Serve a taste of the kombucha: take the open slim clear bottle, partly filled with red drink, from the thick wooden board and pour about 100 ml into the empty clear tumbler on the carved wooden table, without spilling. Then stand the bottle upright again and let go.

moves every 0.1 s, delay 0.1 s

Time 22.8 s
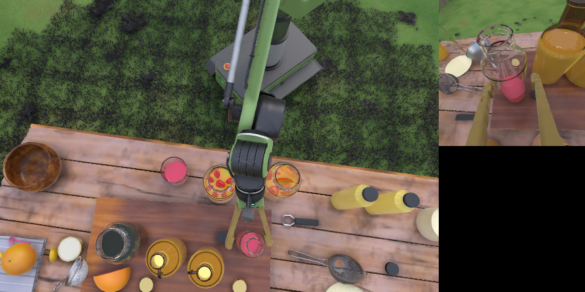C575 R521705239504570429400498493087e549598410

R500493505
R500487511
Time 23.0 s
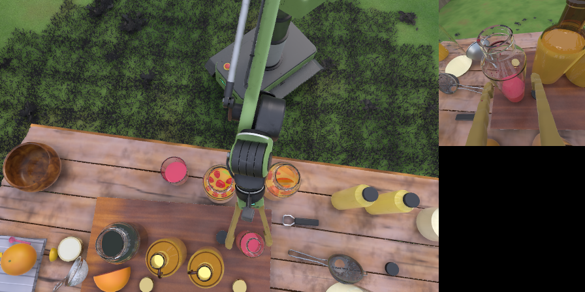C575 R521704239504570429400498493087e549597411

R500479518
R500472526
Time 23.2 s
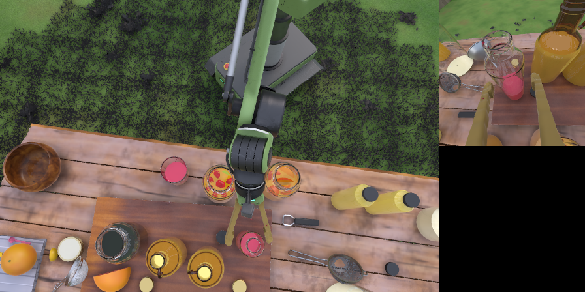C575 R521700243504570429400498493087e549594415

R499466533
R499465537
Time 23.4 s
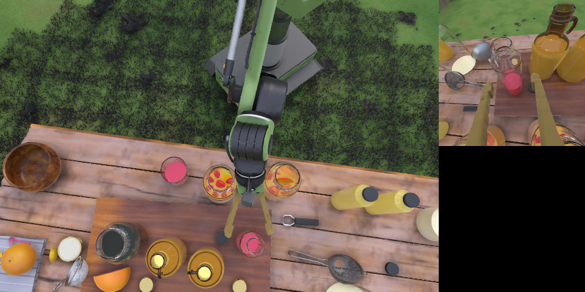C575 R521695248504570429400498493087e550590418

R499465539
R498470539
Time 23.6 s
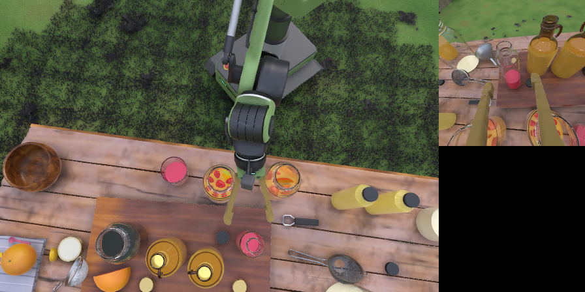C575 R520686258504570429400498493087e551581430

R498478534
R499485526
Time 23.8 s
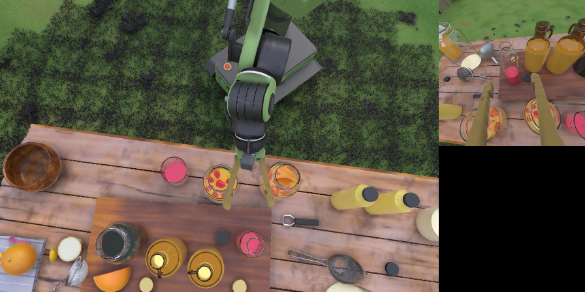C575 R519682264504570429400498493087e552578434

R501491518
R501496510
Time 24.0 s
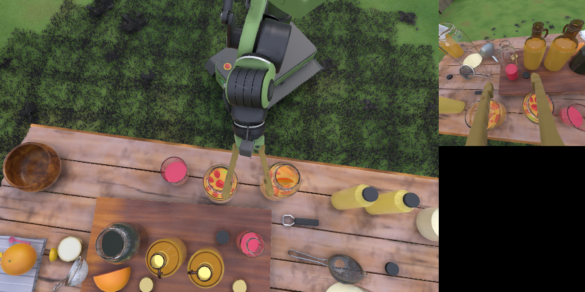C575 R519679270504570429400498493087e553574441

hold
R501498501
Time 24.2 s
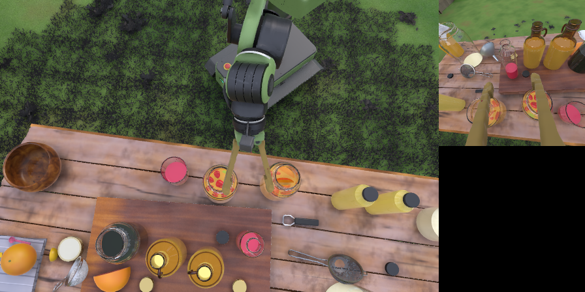C575 R519679271504570429400498493087e553573442

hold
hold
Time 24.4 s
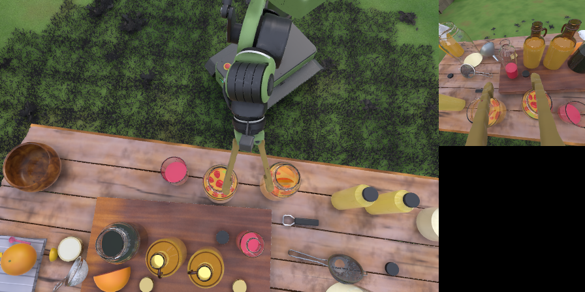C575 R519679271504570429400498493087e553573442

hold
hold
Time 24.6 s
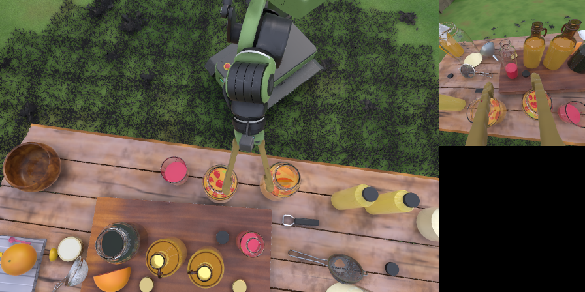C575 R519679271504570429400498493087e553573442

hold
hold
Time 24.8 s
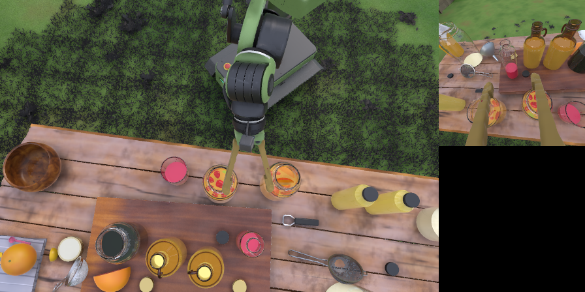C575 R519679271504570429400498493087e553573442

hold
hold
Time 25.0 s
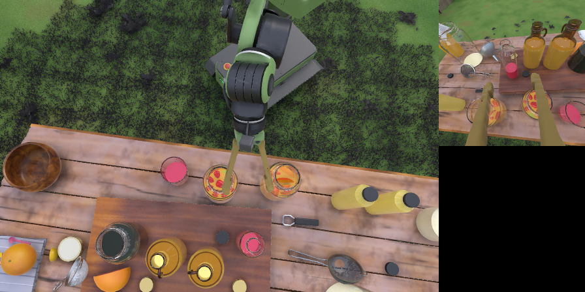C575 R519679271504570429400498493087e553573442

hold
hold
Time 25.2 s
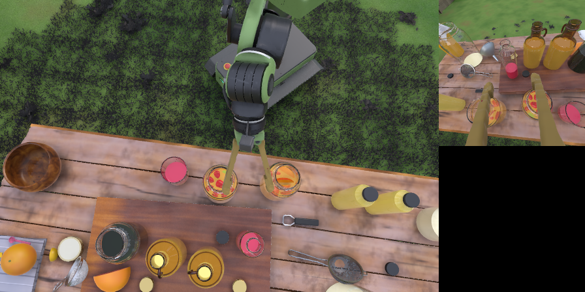C575 R519679271504570429400498493087e553573442

hold
hold
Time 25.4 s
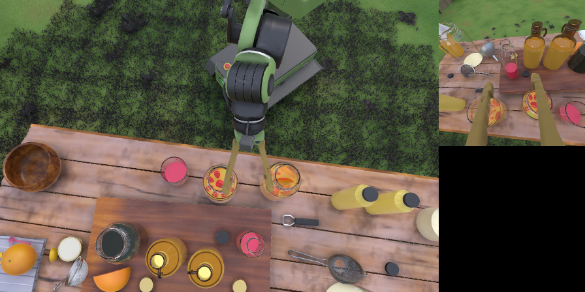C575 R519679271504570429400498493087e553573442

hold
hold
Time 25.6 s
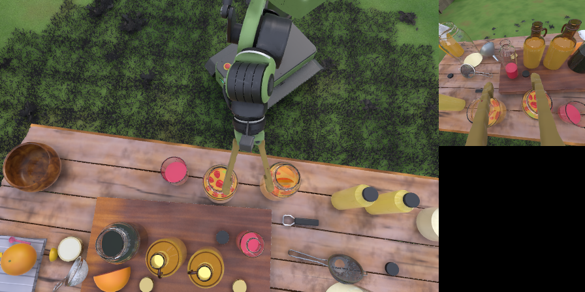C575 R519679271504570429400498493087e553573442

done
